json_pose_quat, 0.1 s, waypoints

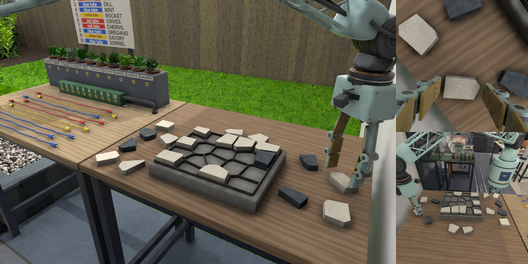R 702 -831 54, -1 1 -100, 70 71 0, 82. Camera -16 -826 472, 76 48 -44, 53 -85 -2
{"arm": {"position": [0.702, -0.831, 0.054], "rotation": [0.008, -0.379, -0.925, -0.004], "gripper": 0.082}}

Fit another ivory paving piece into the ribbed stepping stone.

{"arm": {"position": [0.703, -0.832, 0.053], "rotation": [0.001, -0.378, -0.926, 0.001]}}
